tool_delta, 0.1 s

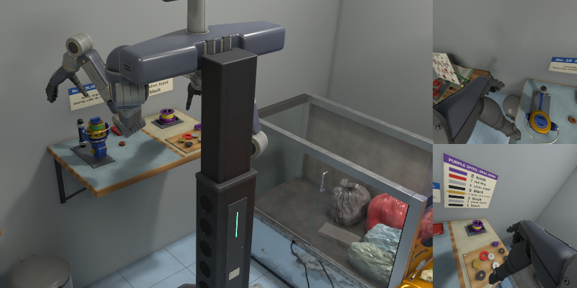R -81 759 1801, -23 93 30, 17 -26 95, 72, tips 15 -12 123, 15 106 124, 6 44 74, -10 40 66, -22 39 60. L -509 687 1633, 16 96 23, 98 -14 -12, 96, tips 15 12 123, 21 -106 124, 4 -106 125, -13 -107 122, -28 -104 102. Base. Camera 987, 1 47 88, 100 -2 0

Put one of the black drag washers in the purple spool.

R499499499500500500499t500500500i500500500m500500500r500500500l500500500 L499501499500500500500 B527501504
